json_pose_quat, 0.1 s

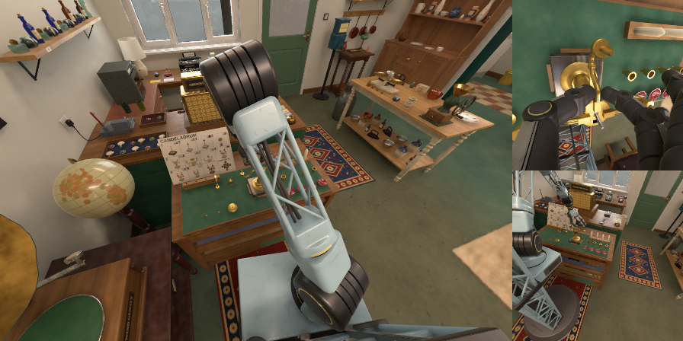R 691 92 194, 4 -34 -94, 17 -93 34, 7, tips 0 -16 176, 30 95 176, 0 14 178, -30 99 175. Base. Head -8 49. Camera 17 193 909, 65 -9 -75, -14 -99 0
{"arm": {"position": [0.691, 0.092, 0.194], "rotation": [0.174, 0.981, 0.086, 0.003], "gripper": 0.007, "thumb": [0.000, -0.016, 0.176], "index": [0.030, 0.095, 0.176], "middle": [0.000, 0.014, 0.178], "ring": [-0.030, 0.099, 0.175]}, "base": [0.000, 0.000, 0.000], "head": [-0.140, 0.854]}

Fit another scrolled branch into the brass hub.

{"arm": {"position": [0.691, 0.092, 0.195], "gripper": 0.017, "thumb": [0.000, -0.023, 0.176], "index": [0.030, 0.105, 0.171], "middle": [0.000, 0.020, 0.178], "ring": [-0.030, 0.107, 0.170]}, "head": [-0.142, 0.854]}
